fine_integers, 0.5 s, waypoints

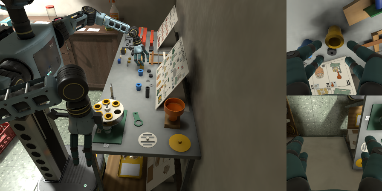R 404 -399 1148, 0 0 -100, 0 100 0, 112, tips 19 -66 131, 19 66 131, -19 66 131, -19 -66 131. L 514 476 920, 29 -17 -94, 50 86 0, 46, tips 19 31 131, 19 -31 131, -19 -31 131, -19 31 131. Base. Camera 588 -749 1631, -5 77 -64, 100 6 0
40420,-39934,114757,43,31416,-14,11170,1859,-6591,13113,1857,6580,13117,-1857,6579,13117,-1857,-6577,13118,51356,47631,91995,7290,27051,-1320,4602,1850,3114,13110,1857,-3108,13105,-1857,-3104,13069,-1857,3089,13056,0,0,0

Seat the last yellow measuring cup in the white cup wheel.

40375,-39929,114772,43,31416,10,11170,1859,-6583,13117,1857,6567,13123,-1857,6567,13123,-1857,-6567,13123,51679,47445,90817,7267,27033,-1288,3776,1850,2514,13110,1857,-2508,13105,-1857,-2604,13069,-1857,2589,13056,-4,3,2
